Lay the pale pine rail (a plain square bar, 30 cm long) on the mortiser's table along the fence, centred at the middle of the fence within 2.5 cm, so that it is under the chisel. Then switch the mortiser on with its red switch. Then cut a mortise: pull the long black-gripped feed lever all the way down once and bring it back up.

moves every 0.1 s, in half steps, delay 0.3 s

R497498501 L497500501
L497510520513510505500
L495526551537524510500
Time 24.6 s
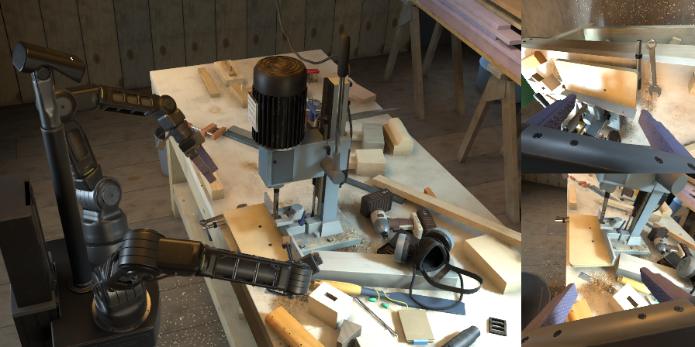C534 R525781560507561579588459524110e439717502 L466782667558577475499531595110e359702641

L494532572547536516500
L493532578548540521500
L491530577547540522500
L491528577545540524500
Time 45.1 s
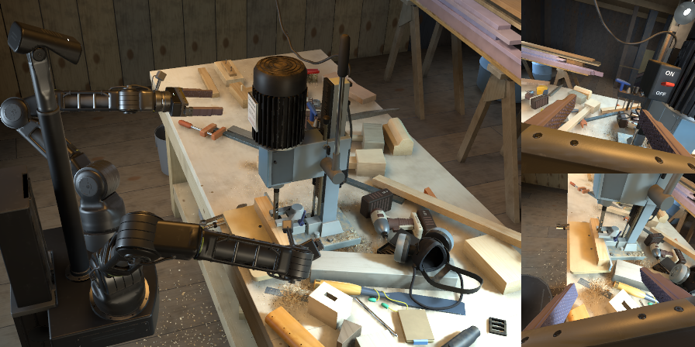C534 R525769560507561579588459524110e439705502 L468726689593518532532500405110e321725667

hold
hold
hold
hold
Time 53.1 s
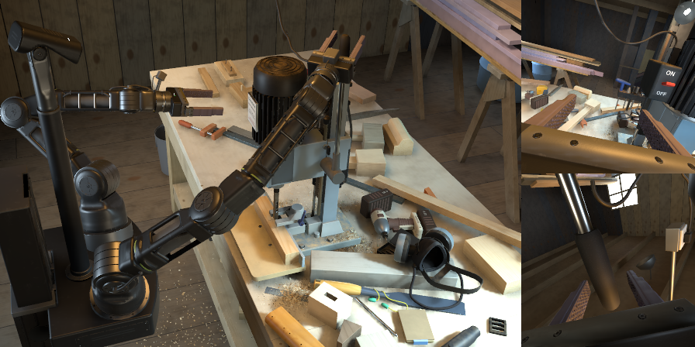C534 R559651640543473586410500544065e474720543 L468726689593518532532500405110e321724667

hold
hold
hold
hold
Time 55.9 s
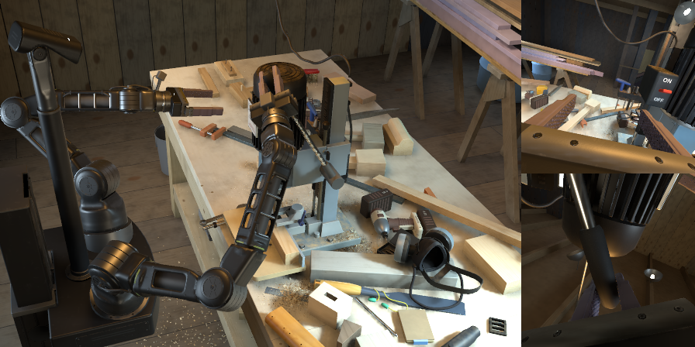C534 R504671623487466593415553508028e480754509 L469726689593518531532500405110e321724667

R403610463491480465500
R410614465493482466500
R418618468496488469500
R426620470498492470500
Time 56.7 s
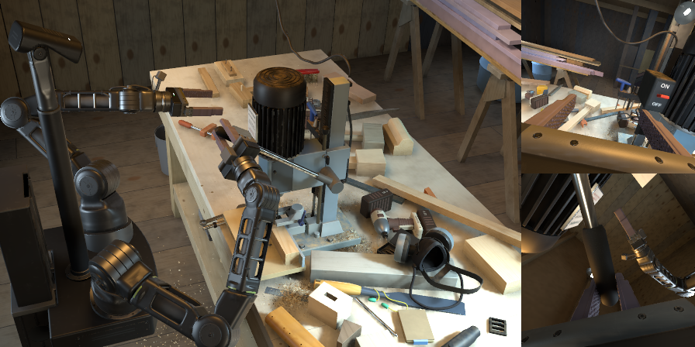C534 R471709611458482589451587495027e474785502 L468726689593518531532500405110e321725667

R459634484501502471500e424562457
R467636487501500471500e420544450
R504484499499500504500e509494505
R518436504e540480526
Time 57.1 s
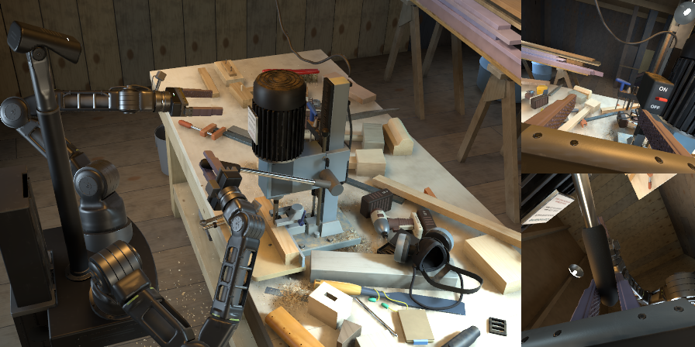C534 R463729609457486589469595500027e466798498 L468726689593518531532500405110e321724667

Re511496510
hold
hold
hold
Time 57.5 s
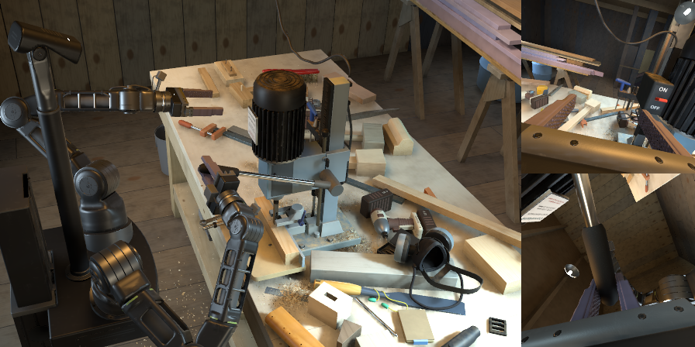C534 R463730608456487589470595499027e464798496 L468726689593518532532500405110e321724667

hold
hold
hold
hold
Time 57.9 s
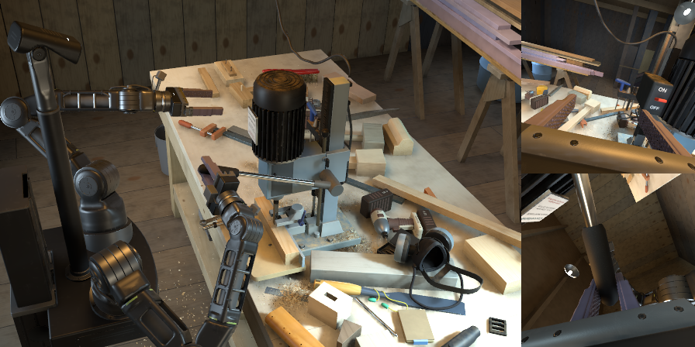C534 R463730608456487589470595499027e464799496 L468726689593518532532500405110e321724667

hold
hold
hold
hold
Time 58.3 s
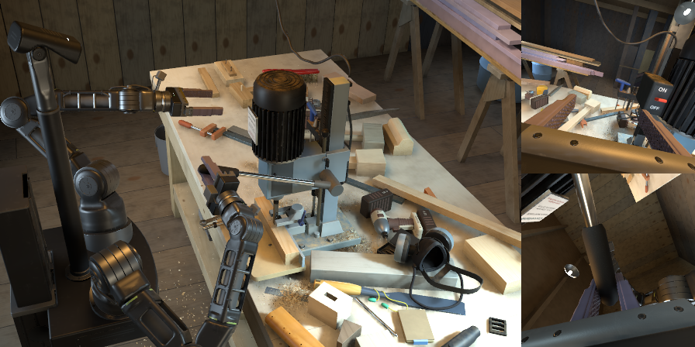C534 R463730608456487589470595499027e464799496 L468726689593518532532500405110e321724667

hold
hold
hold
hold
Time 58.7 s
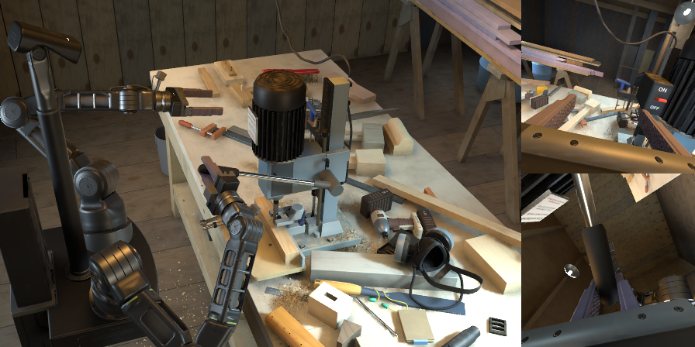C534 R463730608456487589470595499027e464799496 L468726689593518532532500405110e321724667

hold
hold
hold
hold
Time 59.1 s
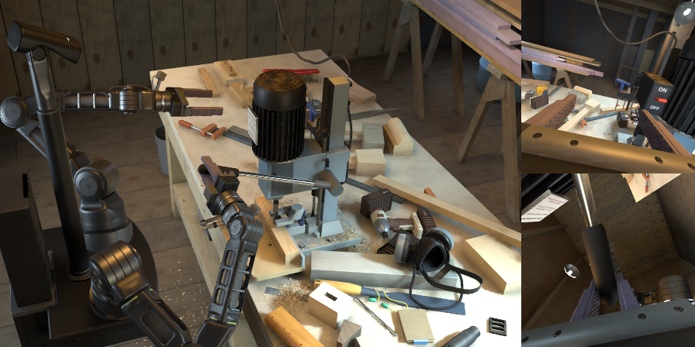C534 R463730608456487589470595499027e464799496 L468726689593518532532500405110e321724667

hold
hold
hold
hold
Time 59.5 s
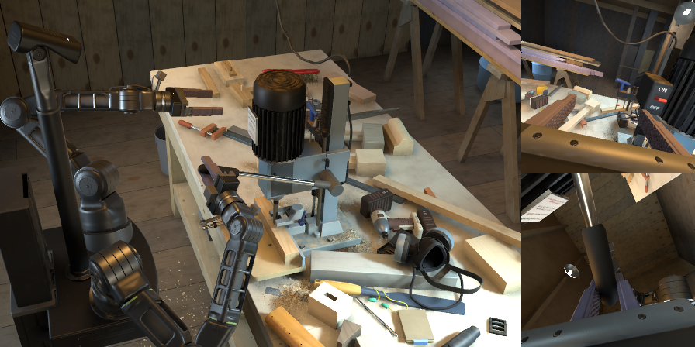C534 R463730608456487589470595499027e464799496 L468726689593518532532500405110e321724667

hold
hold
hold
hold
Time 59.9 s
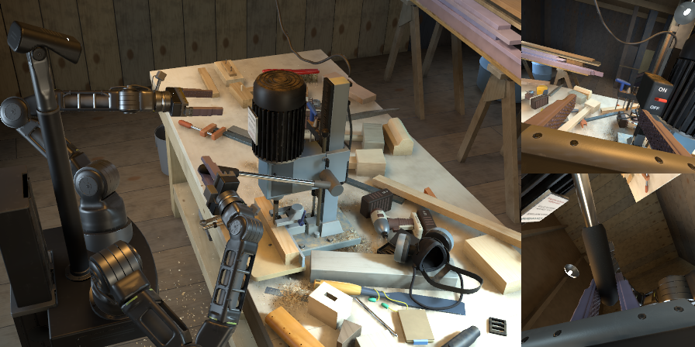C534 R463730608456487589470595499027e464799496 L468726689593518532532500405110e321724667

hold
hold
hold
hold
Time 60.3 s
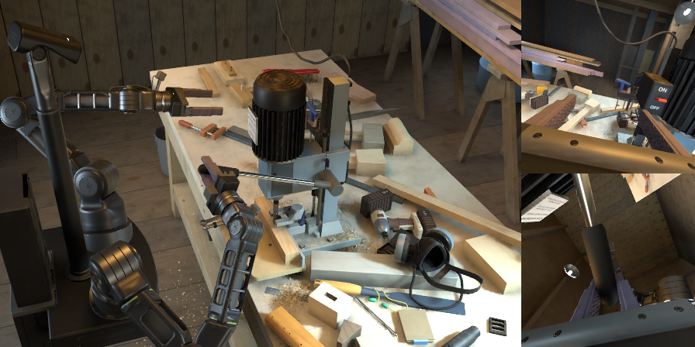C534 R463730608456487589470595499027e464799496 L468726689593518532532500405110e321724667

hold
hold
hold
hold
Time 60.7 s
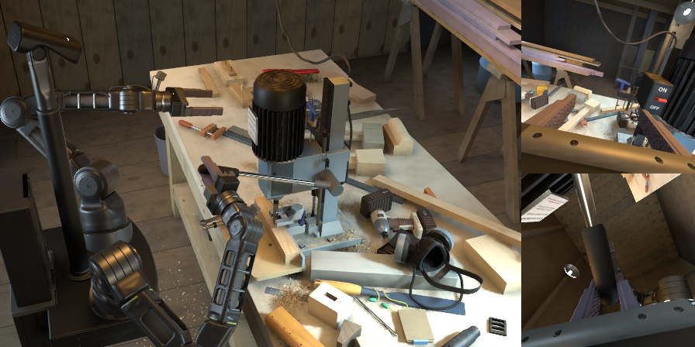C534 R463730608456487589470595499027e464799496 L468726689593518532532500405110e321724667

hold
hold
hold
hold
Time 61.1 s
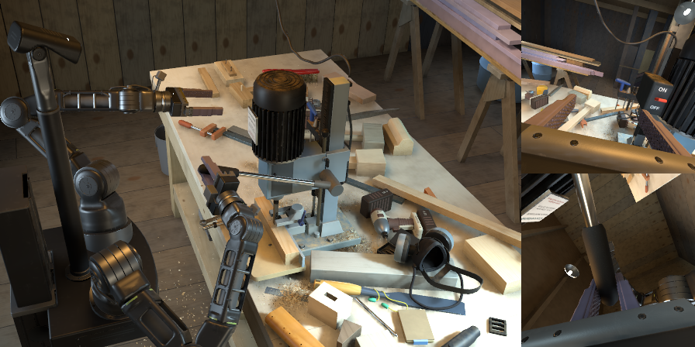C534 R463730608456487589470595499027e464799496 L468726689593518532532500405110e321724667

hold
hold
hold
hold
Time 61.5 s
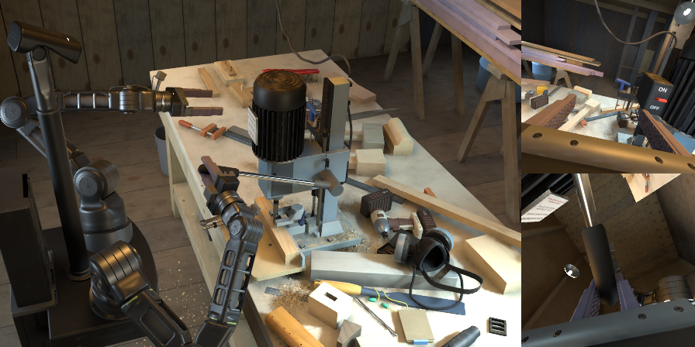C534 R463730608456487589470595499027e464799496 L468726689593518532532500405110e321724667

hold
hold
hold
hold
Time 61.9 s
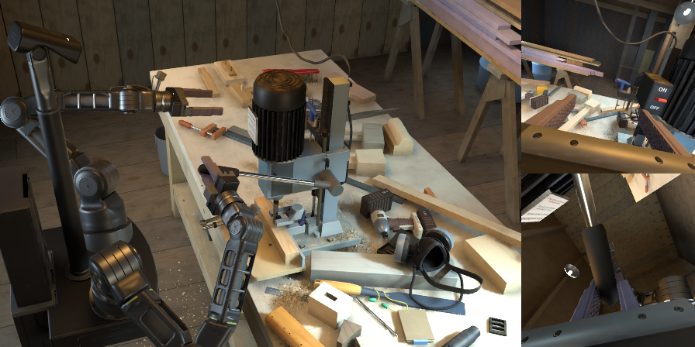C534 R463730608456487589470595499027e464799496 L468726689593518532532500405110e321724667

hold
hold
hold
hold
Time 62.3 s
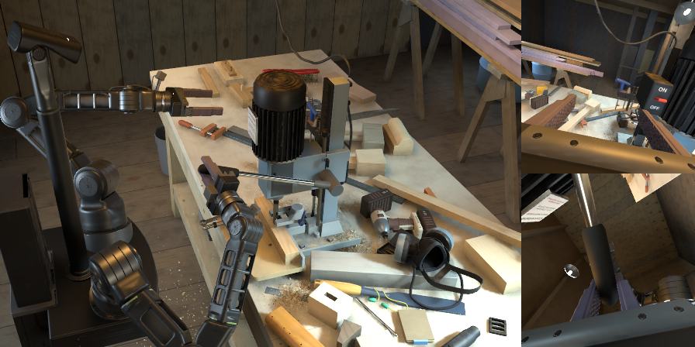C534 R463730608456487589470595499027e464799496 L468726689593518532532500405110e321724667

hold
hold
hold
hold
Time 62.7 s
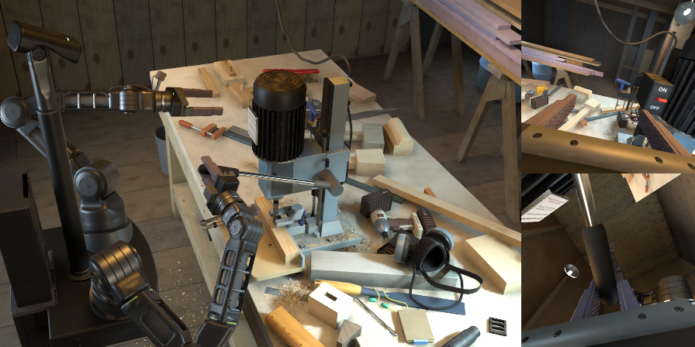C534 R463730608456487589470595499027e464799496 L468726689593518532532500405110e321724667

hold
hold
R499520497e481510487
R496540494503502497500e469516479
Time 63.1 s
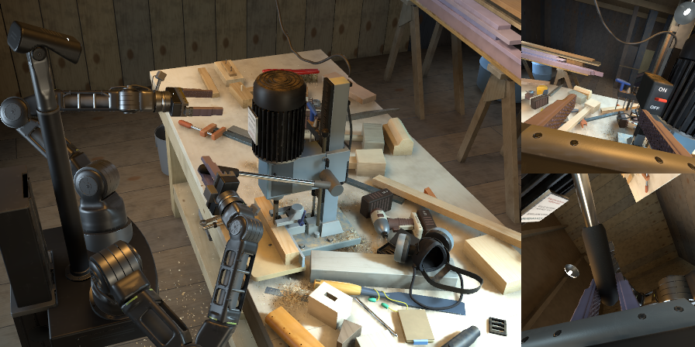C534 R463730608456487589470595499027e464799496 L468726689593518532532500405110e321724667

R496548494504502495500e465524484
R496550494502500494500e466522482
R496552494503500492500e467514480
R496558494503500491500e463514477
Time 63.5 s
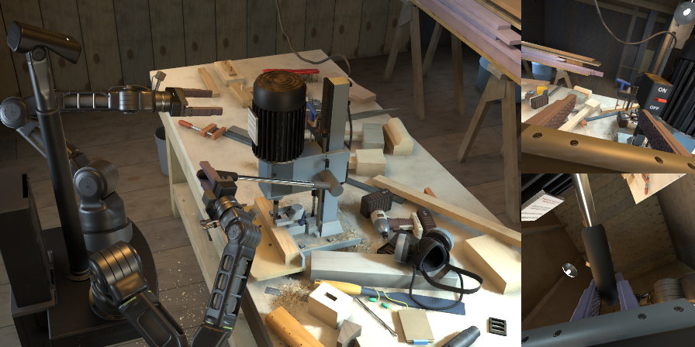C534 R461736608456488589475597501027e459801493 L468726689593518532532500405110e321724667

R496566494501500490500e463516479
R498568495501500490500e465522486
R498568495499500489500e467516487
R499568496499500489500e468506483 L504500499
